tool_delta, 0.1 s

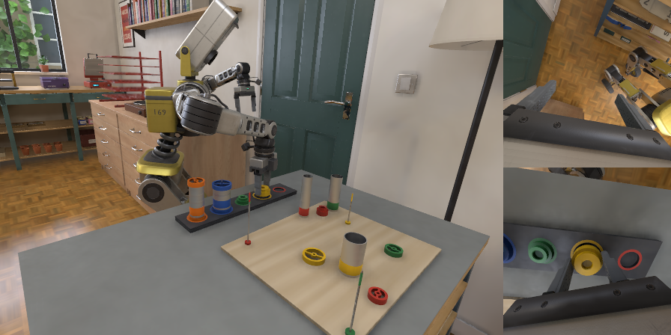R 51 387 907, 0 100 0, 49 0 87, 52. L -20 200 1507, 13 98 -12, -65 0 -76, 110. Base. Camera 427, 1 32 95, 100 -4 0

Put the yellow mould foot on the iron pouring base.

R500500508500500500490 B500500500
